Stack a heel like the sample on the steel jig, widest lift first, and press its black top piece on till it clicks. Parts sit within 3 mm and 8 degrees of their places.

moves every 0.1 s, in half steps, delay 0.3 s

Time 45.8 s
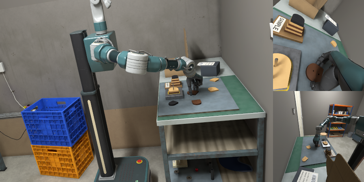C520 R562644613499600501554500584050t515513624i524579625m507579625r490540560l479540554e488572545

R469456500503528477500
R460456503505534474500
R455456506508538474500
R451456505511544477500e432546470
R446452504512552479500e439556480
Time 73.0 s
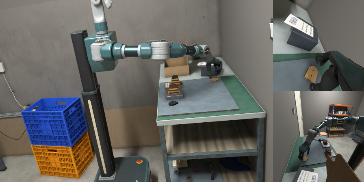C520 R605638654505600503578494563061t515509624i524585626m506584625r490540566l479539559e518571587

R499500501500500500500
hold
hold
R497508506
R496516507
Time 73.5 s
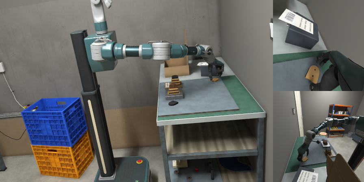C520 R606641654499600501579500561061t515509624i524585626m506584625r490540566l479539559e520573594

R497516506
R499510501
hold
R496500501
hold
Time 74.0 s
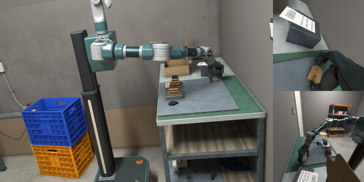C520 R606644655499600501579500561061t515509624i524585626m506584625r490540566l479539559e520575595

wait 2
R497502503
R497504503
Rm500501500
Rt500503500i500498499m500497500
Rt500509500i500492500m500492500
Rt500503500i500496500m500495500
Rt501507500i500499500m500498500r500501499
Rt501511499i499498499m500497499r500500497l500500498
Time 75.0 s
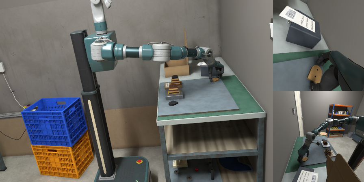C520 R606644655499600501579500561061t515509624i524585626m506584625r490540566l479539559e520576596

Rl501500497
Rt501511499i500497500r500500497
R497504503t500509499i500497500m500497500r500500497l501501497
Rt500509499i500497500m500497500r500500497
Ri500496500r500500497l500500498
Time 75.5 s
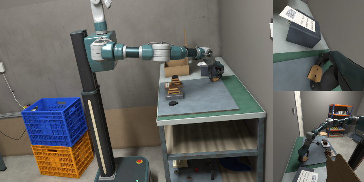C520 R606644655499600501579500561049t515515624i523579625m506578624r490540564l479539558e520576596

R497502503m500497500r500500497l500500498
R497498503i500497500l500500498
R490480499501496493500r500501498l500501498
R480458492503492486500t501508500
R457444478504488479500t501507500l500501499
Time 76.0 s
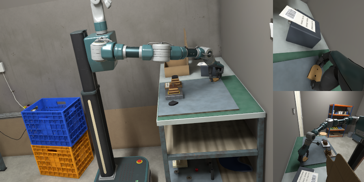C520 R606644655499600501579500561046t515516624i524578625m506577625r490540559l479539554e520576596

R434444467505482472500m500496499r499502499l500501500
R417446459504478467500e449460383
R403450453501474467500e435470384
R397458451498470473500e426476395
R399464449494470483500e428468413
